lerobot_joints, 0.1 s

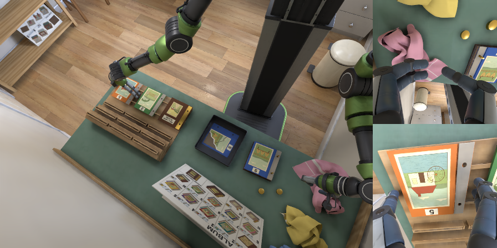R joints 65 26 42 -34 -39 -125, 289 -743 24, 1 2 -100, 15 99 2, 126, tips 0 -81 141, 12 80 143, -12 81 143. L joints 15 6 87 39 -105 76, 480 260 116, 0 0 -100, -9 -100 0, 23, tips 0 21 130, 12 -19 130, -12 -19 130. Torso joints 789. Base. Camera 677 -95 1011, -29 -23 -93, -36 92 -12
{"right_j1.pos": 64.5, "right_j2.pos": 26.3, "right_j3.pos": 42.1, "right_j4.pos": -33.7, "right_j5.pos": -39.4, "right_j6.pos": -124.8, "right_grip.pos": 100, "right_thumb_x.pos": 0.0, "right_thumb_y.pos": -81.2, "right_thumb_z.pos": 141.5, "right_index_x.pos": 11.5, "right_index_y.pos": 80.3, "right_index_z.pos": 142.9, "right_middle_x.pos": -11.5, "right_middle_y.pos": 80.7, "right_middle_z.pos": 143.0, "left_j1.pos": 15.4, "left_j2.pos": 6.0, "left_j3.pos": 86.6, "left_j4.pos": 38.9, "left_j5.pos": -105.2, "left_j6.pos": 75.9, "left_grip.pos": 18, "left_thumb_x.pos": 0.0, "left_thumb_y.pos": 20.5, "left_thumb_z.pos": 129.8, "left_index_x.pos": 11.5, "left_index_y.pos": -19.4, "left_index_z.pos": 130.4, "left_middle_x.pos": -11.5, "left_middle_y.pos": -19.2, "left_middle_z.pos": 130.1, "t1.pos": 788.5, "forward.pos": 0.0, "left.pos": 0.0, "turn_left.pos": 0.0}

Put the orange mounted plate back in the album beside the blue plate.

{"right_j1.pos": 64.5, "right_j2.pos": 26.3, "right_j3.pos": 42.1, "right_j4.pos": -33.6, "right_j5.pos": -39.4, "right_j6.pos": -124.8, "right_grip.pos": 100, "right_thumb_x.pos": 0.0, "right_thumb_y.pos": -72.2, "right_thumb_z.pos": 145.4, "right_index_x.pos": 11.5, "right_index_y.pos": 68.3, "right_index_z.pos": 146.9, "right_middle_x.pos": -11.5, "right_middle_y.pos": 67.6, "right_middle_z.pos": 147.0, "left_j1.pos": 15.4, "left_j2.pos": 6.0, "left_j3.pos": 86.5, "left_j4.pos": 38.9, "left_j5.pos": -105.1, "left_j6.pos": 75.8, "left_grip.pos": 18, "left_thumb_x.pos": 0.0, "left_thumb_y.pos": 20.3, "left_thumb_z.pos": 129.7, "left_index_x.pos": 11.5, "left_index_y.pos": -18.9, "left_index_z.pos": 130.7, "left_middle_x.pos": -11.5, "left_middle_y.pos": -19.3, "left_middle_z.pos": 130.0, "t1.pos": 788.5, "forward.pos": -0.1, "left.pos": -0.1, "turn_left.pos": 0.0}
